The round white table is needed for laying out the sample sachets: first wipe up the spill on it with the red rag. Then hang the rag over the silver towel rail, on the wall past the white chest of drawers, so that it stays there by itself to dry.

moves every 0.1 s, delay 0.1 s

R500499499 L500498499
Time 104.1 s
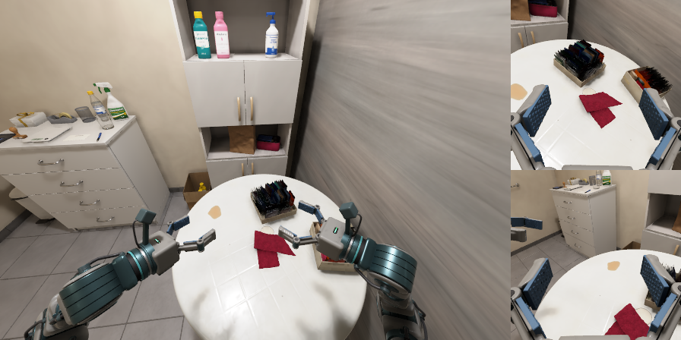C540 R524594314421509561561507579096e605658277 L464601311557529577582479447096e380643267 E500539

E490503
E468509
E445516
L501499499 E435518
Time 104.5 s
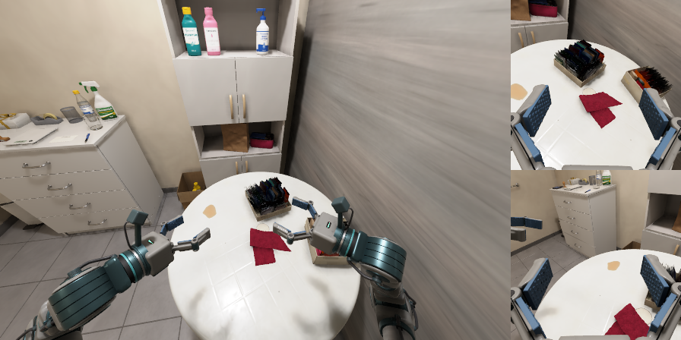C542 R515593316415509552553507585096e599657288 L456600307549530582587479456096e376642254 E494541

E448515
R501498499
hold
hold
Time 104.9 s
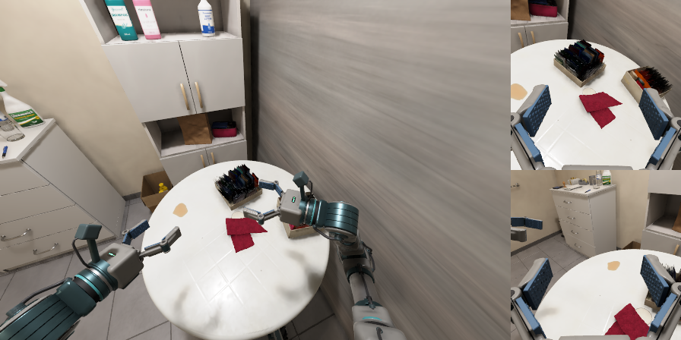C545 R499592318407509536537507593096e587656304 L442599299533530589594479472096e373641232 E484544

hold
hold
hold
hold
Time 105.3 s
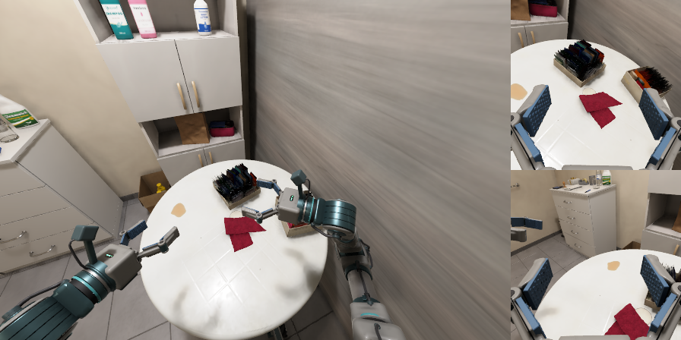C545 R498592318407509536536507593096e586656305 L442599299533530590594479472096e373641232 E483544

B499503498
B497512492
B495523484
B493534477
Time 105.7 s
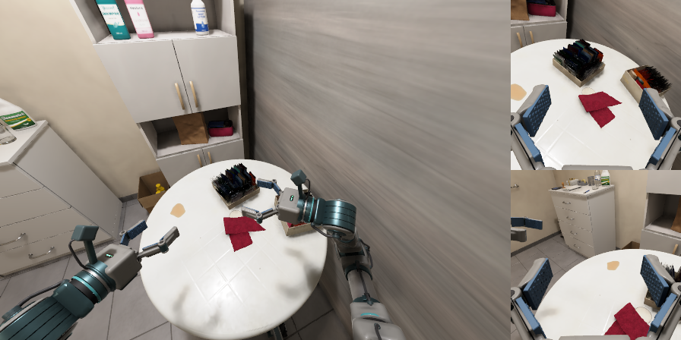C545 R497592318407509536536508593096e583656304 L441598298533530590594479472096e370641230 E483544

B492543470
B490551464
B489557460
B488562457
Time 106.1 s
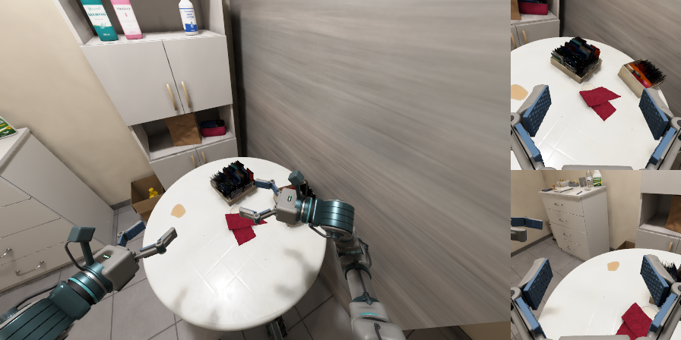C545 R496592317407509536536507593096e583655305 L440599298533530590594479472096e371642229 E483544

B488565454
B487566453
B487565454
B488563456
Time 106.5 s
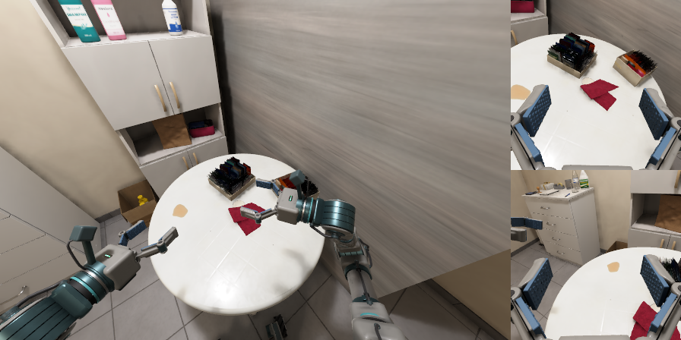C545 R498592318407509536537507593096e586656305 L441599298533530590594479472096e373641231 E483544

B489559459
B490553462
B491546467
B493537474
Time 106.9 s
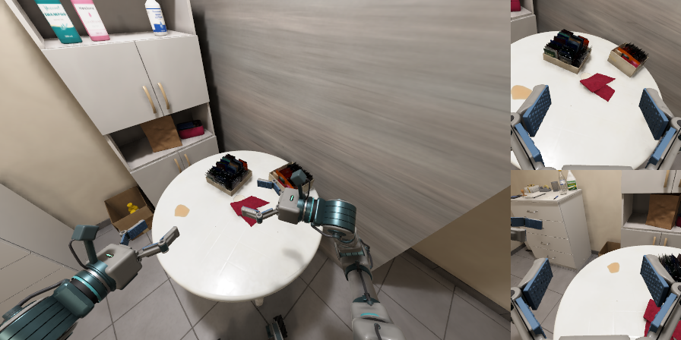C545 R499592318407510536537507593096e588656305 L442599299533529590594478472096e375641232 E483544

L505498500 B494527481
B496516488
B499507495
B501507498
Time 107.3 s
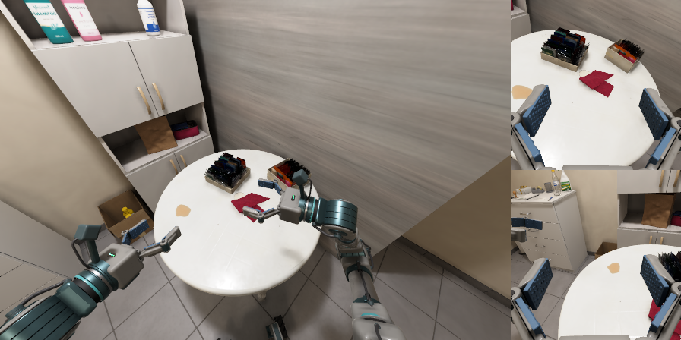C544 R500591319407509536537507593096e590656305 L444599299533529590594479472096e376641234 E483544

B503516497
B505530494
B508542492
B510552490
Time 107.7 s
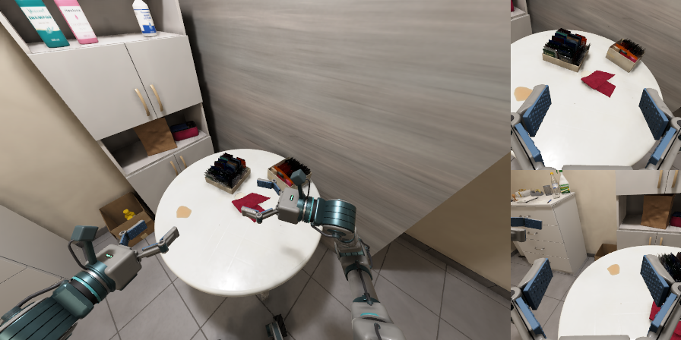C545 R496592318407508536536508593096e581656304 L440598298533530590594480473096e369641230 E483544

B511558488
B512562487
B512563486
B512563486
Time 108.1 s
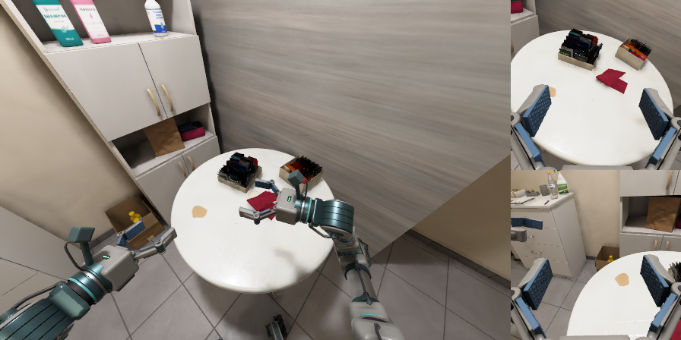C545 R497591318407509536536507593096e585655305 L441599298533529590594479472096e373642230 E483544

B512562487
B512558488
B511553489
B509546491
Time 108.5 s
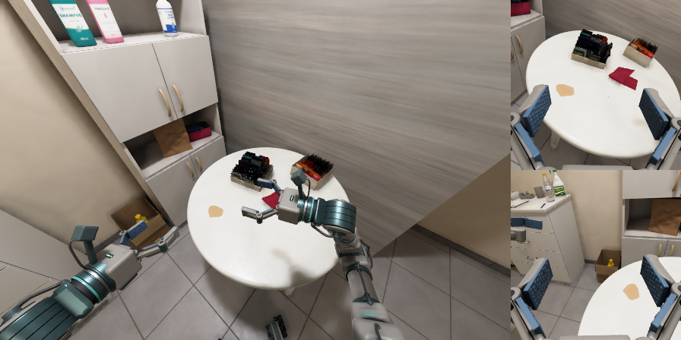C545 R499592318407510536537507593096e588656305 L442599299533529590594479472096e375641232 E483544

B507536492
B504525495
B502513497
hold
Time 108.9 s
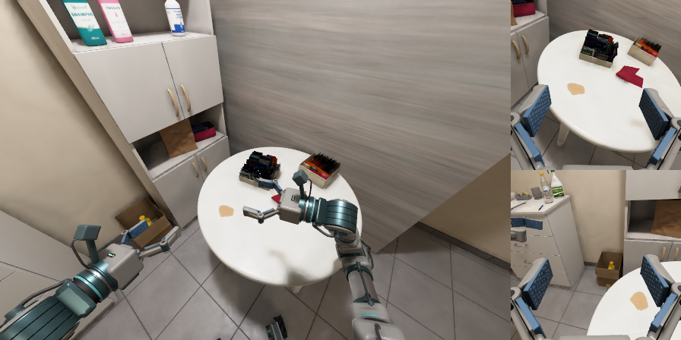C545 R500591318407510536537507593096e591656305 L444599299533529590594478472096e377641234 E483544

hold
hold
hold
hold
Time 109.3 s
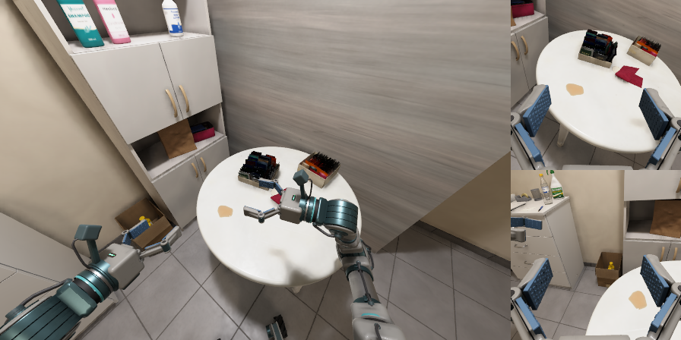C545 R499592318407509536536508593096e586656304 L442599299533530590594479472096e373641232 E483544

hold
hold
hold
hold
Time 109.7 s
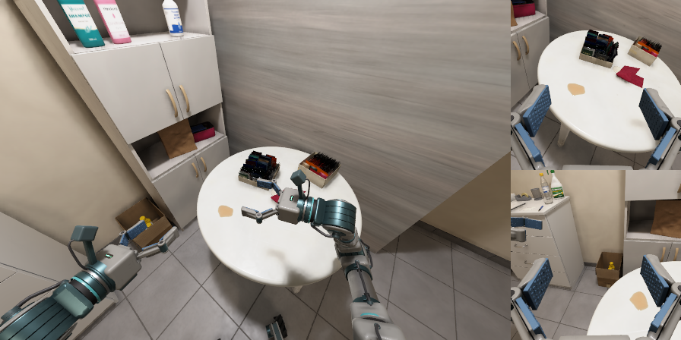C545 R498592318407509536537507593096e586656305 L442599298533529590594479472096e374641232 E483544

hold
R507506508498501497500
R514514517496503494494
R521521526494505492500
